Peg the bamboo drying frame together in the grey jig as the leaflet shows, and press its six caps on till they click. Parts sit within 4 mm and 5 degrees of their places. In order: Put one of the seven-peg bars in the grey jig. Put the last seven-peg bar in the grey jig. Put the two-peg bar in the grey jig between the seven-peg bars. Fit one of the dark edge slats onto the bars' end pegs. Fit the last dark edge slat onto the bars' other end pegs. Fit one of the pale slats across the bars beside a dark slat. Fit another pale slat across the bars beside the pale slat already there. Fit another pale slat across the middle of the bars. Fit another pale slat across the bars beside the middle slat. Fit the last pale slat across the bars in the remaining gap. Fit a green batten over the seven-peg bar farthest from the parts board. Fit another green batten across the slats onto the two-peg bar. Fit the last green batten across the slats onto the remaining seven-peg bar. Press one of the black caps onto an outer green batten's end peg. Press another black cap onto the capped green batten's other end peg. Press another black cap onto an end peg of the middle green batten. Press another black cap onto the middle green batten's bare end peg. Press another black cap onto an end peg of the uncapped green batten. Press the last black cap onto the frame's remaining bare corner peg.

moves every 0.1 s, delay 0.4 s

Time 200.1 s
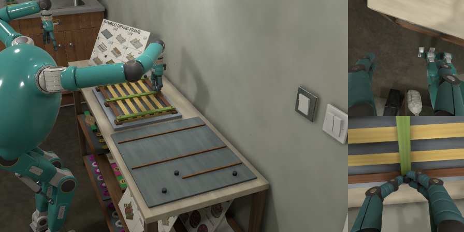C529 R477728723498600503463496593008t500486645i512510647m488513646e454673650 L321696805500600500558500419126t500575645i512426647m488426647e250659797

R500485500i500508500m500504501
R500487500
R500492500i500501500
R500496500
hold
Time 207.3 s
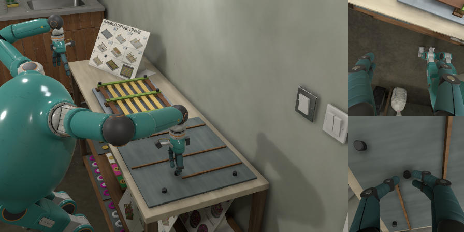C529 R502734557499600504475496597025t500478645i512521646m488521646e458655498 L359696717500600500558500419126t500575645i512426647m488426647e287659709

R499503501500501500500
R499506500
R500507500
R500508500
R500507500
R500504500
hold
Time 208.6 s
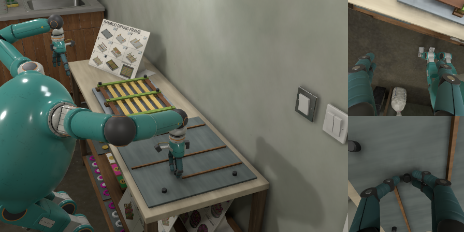C529 R501738558499600504476496597023t500479645i512520646m488519646e459656498 L359696717500600500558500419126t500575645i512426647m488426647e287659709

Rt500504500m500496500
Rt500504500i500496500m500496500
R500499500t500504500i500496500m500496500
R500494500t500499500i500496500m500501500
R500487500t500502499i500499500m500498499e498502498
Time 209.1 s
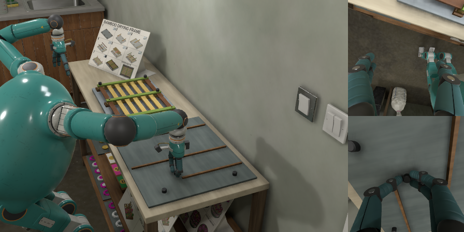C529 R501738558499600504476496597012t500485645i512514646m488514646e459656498 L359696717500600500558500419126t500575645i512426647m488426647e287659709

R500475500t500507497i500497498m500495498
R498465503t500509497i500497498m500494498
R490463515499499500500i500496498
R483468529i500495498m500494498
R477481540500498500500t500508497i500494498m500493498
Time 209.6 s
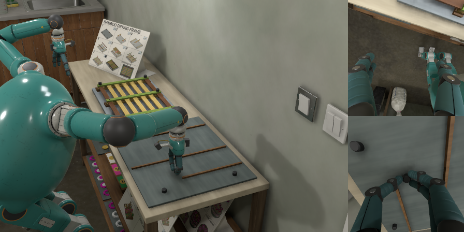C529 R501730558499600504476496597009t500486645i512512646m488513646e458656497 L359696717500600500558500419126t500575645i512426647m488426647e287659709

R474492546t500509496i500493497m500492497
R472498548500499501500m500491497
R472500548500499501500
R472500548500498500500e532509536
R472500548m500492497
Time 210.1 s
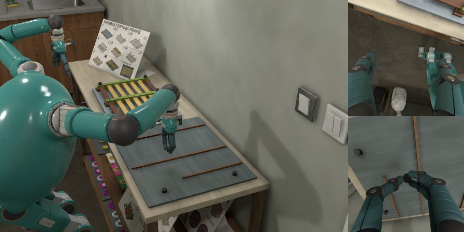C529 R490718577499600503474496596008t500488645i512512646m488513646e465658503 L359696717500600500558500419126t500575645i512426647m488426647e287659709

R472500548500499500500
R473501548500499501500
R473500548
R472500548501498500500
R472500548e511502558
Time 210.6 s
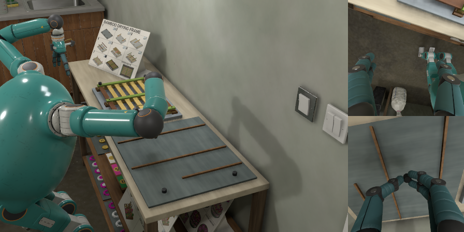C529 R477718601499600503472497596007t500488645i512512646m488512646e482663524 L359696717500600500558500419126t500575645i512426647m488426647e287659709

R472500549e506500560
R472500549500499500500e502501559
R473500548501498500500e496501558
R473500548e492502556
R472499548501499500500e487501556
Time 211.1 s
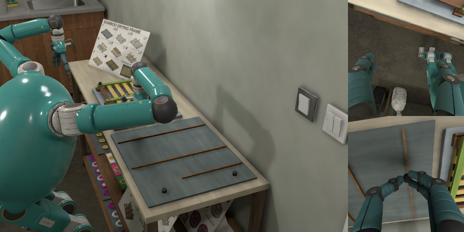C529 R461718627499600503470497595007t500488645i512512646m488512646e490666556 L359696717500600500558500419126t500575645i512426647m488426647e287659709

R472500548500498500500e483500554
R472500548e479498551
R472500549501499500500e476499548
R472500549501498500500e472500547
R472500548e468499545
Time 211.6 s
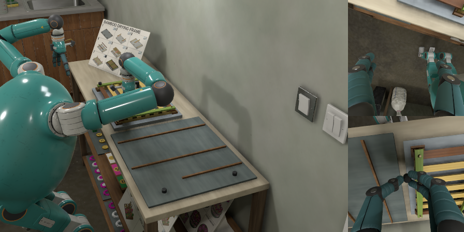C529 R446718654499600503467497594007t500488645i512512646m488512646e485666588 L359696717500600500558500419126t500575645i512426647m488426647e287659709

R472499548501499500500e465499542
R472500549501499500500e460499541
R473502548501498500500e458502537
R476505542e460504531
R481510533e467506522
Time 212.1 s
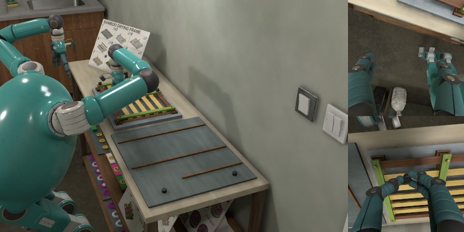C529 R431718680499600502465497593007t500488645i512512646m488512646e468666614 L359696717500600500558500419126t500575645i512426647m488426647e287659709

R489512521e479506513
R496512510e492507505
R500508503e499504501
hold
hold
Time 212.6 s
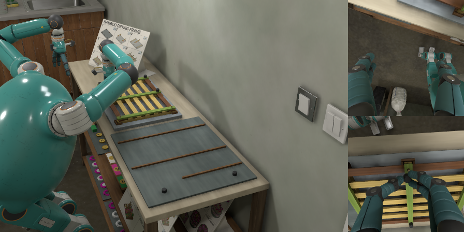C529 R419722700499600503463497593007t500488645i512512646m488512646e449668629 L359696717500600500558500419126t500575645i512426647m488426647e287659709

hold
R499500498
R498500496500499501500
R497500495
R498500496
R499502498
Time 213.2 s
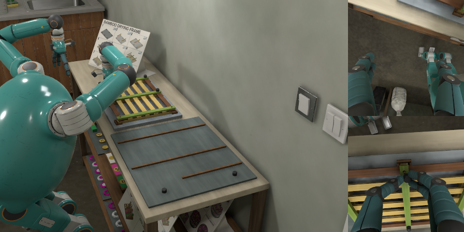C529 R419724701499600503463497593007t500488645i512512646m488512646e448669629 L359696717500600500558500419126t500575645i512426647m488426647e287659709

R500505499
R500507499
R500506500
R500504500
hold
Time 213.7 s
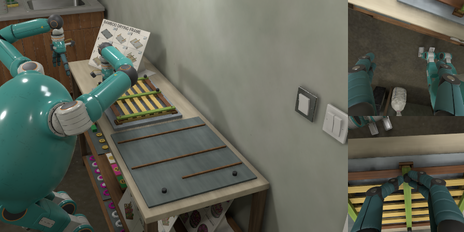C529 R418725699498600503462496592007t500488645i512512646m488512646e450670628 L359696717500600500558500419126t500575645i512426647m488426647e287659709

hold
hold
hold
R500500500t500510496i500492498m500490496
R500502500t500513494i500490496m500488495
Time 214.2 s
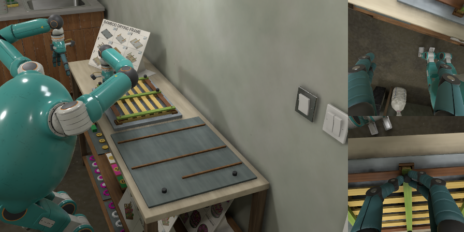C529 R418727699498600503462496592007t500488645i512512646m488512646e450671628 L359696717500600500558500419126t500575645i512426647m488426647e287659709

R500504500
R500505500t500514494m500488495
R500505500i500490496
R500507500
R500507500
R500507500
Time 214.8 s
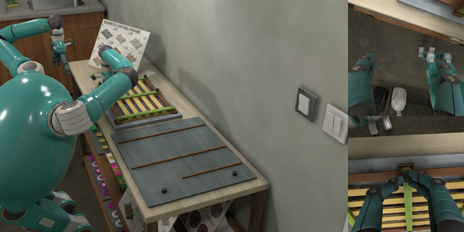C529 R418728699498600503462496592007t500488645i512512646m488512646e450671628 L359696717500600500558500419126t500575645i512426647m488426647e287659709

hold
hold
R500502499t500510496i500493498m500492498
R500499499t500504498i500498499m500497499
R500498500t500499500i500501500m500501500
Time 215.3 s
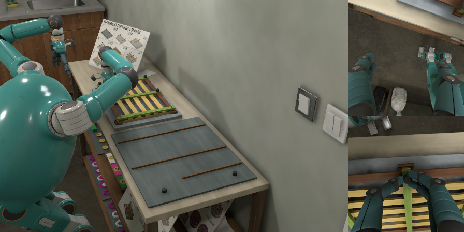C529 R418729699498600504462496592006t500488645i512511645m488510645e450672628 L359696716500600500558500419126t500575645i512426647m488426647e287659709

Rt500498500i500501500m500501500
Rt500497500i500502500m500502499
Rt500496499i500504499m500503499
Rt500494500i500507500m500506500
Ri500508501m500508501
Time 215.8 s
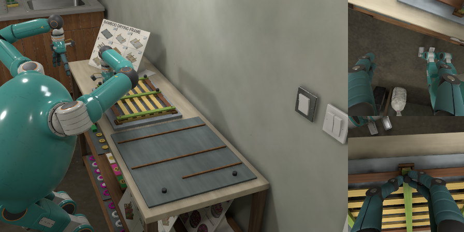C529 R418728699498600503462496592009t500486645i512513646m488513646e450672629 L359696717500600500558500419126t500575645i512426647m488426647e287659709

R500499499t500496501i500505501m500505501
R501495498i500502501
R502490495
R507486484
R512485471e528489480
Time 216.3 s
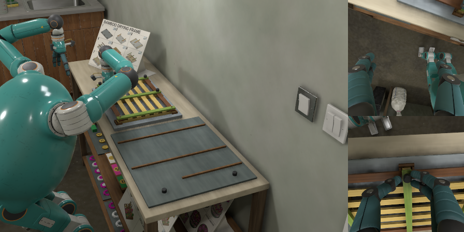C529 R418728699498600503462496592023t500480645i512520646m488520646e450672628 L359696717500600500558500419126t500575645i512426647m488426647e287659709

R518489460e536490472
R521495452
R522498449500500500500
R523500448
R523501448
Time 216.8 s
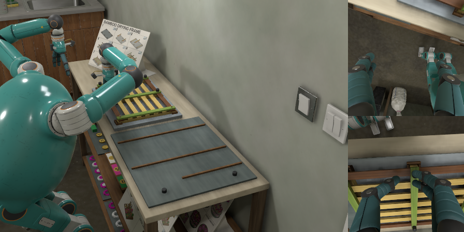C529 R422722690498600504462496592025t500478645i512521647m488521646e462667620 L359696717500600500558500419126t500575645i512426647m488426647e287659709

R522501448e528499455
R522501448e524496453
R522501449
R522501449
R523500449
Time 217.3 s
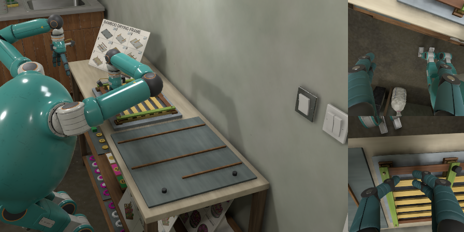C529 R435721659498600505462495592025t500478646i512521647m488521646e481668597 L359696717500600500558500419126t500575645i512426647m488426647e287659709

R522501448
R522500449
R522500450e499495438
R521500449e493493435
R521500449e486492434
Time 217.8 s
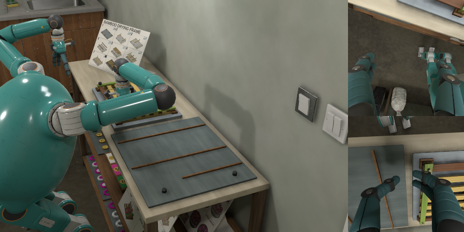C529 R447721631498600504462495592025t500478646i512521647m488521646e490668567 L359696717500600500558500419126t500575645i512426647m488426647e287659709

R522500449499500500500
R522501449
R522500450
R521500450
R522500450
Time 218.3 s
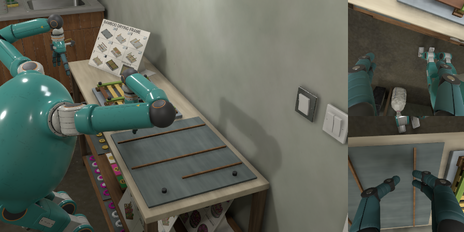C529 R458721606498600504462495592025t500478646i512521647m488521646e485664530 L359696717500600500558500419126t500575645i512426647m488426647e287659709

R522500450
R522499450
R522499450e452487471
R522500450
R522500450
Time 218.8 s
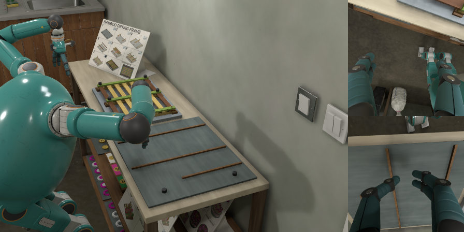C529 R470721579498600504462495592025t500478646i512521647m488521646e461656500 L359696717500600500558500419126t500575645i512426647m488426647e287659709

R522501449
R522503450
R521507453e482500494
R516519465
R510528479
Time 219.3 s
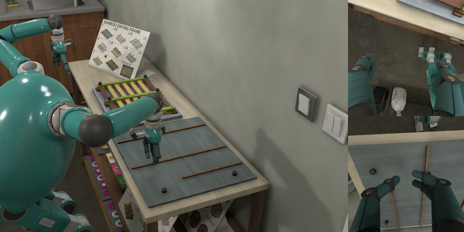C529 R482721551498600504462496593025t500478646i512521647m488521646e438650488 L359696717500600500558500419126t500575645i512426647m488426647e287659709

R505526491
R502517498
R500508500
hold
hold
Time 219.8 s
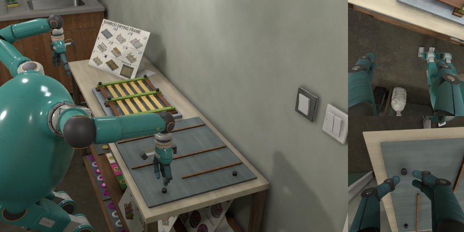C529 R490730531498600503462496592025t500478646i512521647m488521646e434650487 L359696717500600500558500419126t500575645i512426647m488426647e287659709

hold
R500501500
R500503500
R500506501
R500507501
R500508500
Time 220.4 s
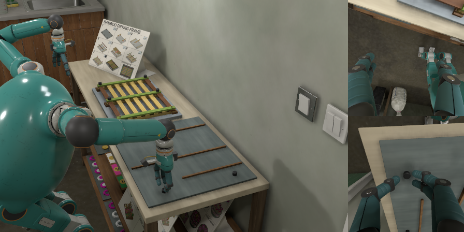C529 R490733531498600503462497592025t500478646i512521647m488521646e435650487 L359696717500600500558500419126t500575645i512426647m488426647e287659709

R500508500
R500505500
hold
hold
Rt500504500i500496500m500496500
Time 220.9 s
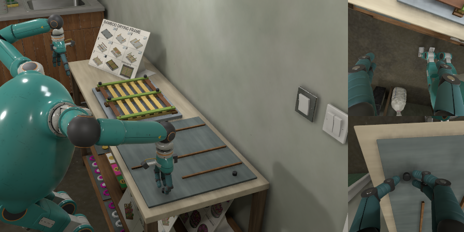C529 R490737531498600503462497592025t500478646i512521647m488521646e436650488 L359696717500600500558500419126t500575645i512426647m488426647e287659709

Rt500505500i500495500
Rt500505500i500495500m500496500
Rt500505500i500495500m500496500
Rt500505500i500495500m500496500
Rt500505500i500495500m500496500
Rt500503500i500495500m500495500
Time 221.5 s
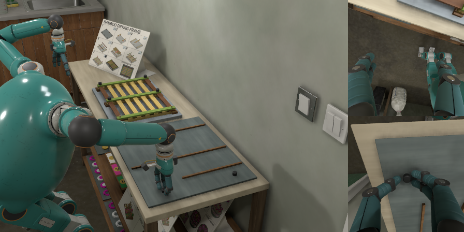C529 R490738531498600503462497592018t500482646i512518647m488518646e436650488 L359696717500600500558500419126t500575645i512426647m488426647e287659709

Rt500503499i500498499m500499499
Rt500507497i500496498m500496498
Rt500511495i500493497m500493497
R500499500t500511495i500492497m500492497
R500494500i500491497m500491497
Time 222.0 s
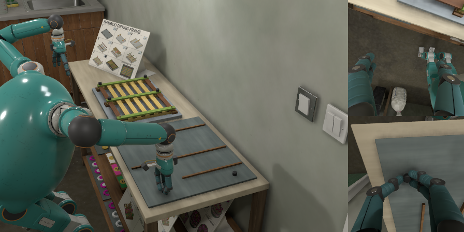C529 R490737531498600503462497592010t500486646i512513647m488514647e436650488 L359696717500600500558500419126t500575645i512426647m488426647e287659709

R500488500
R500476500i500492497
R500466502e491501497
R500463515e501503499
R501467532
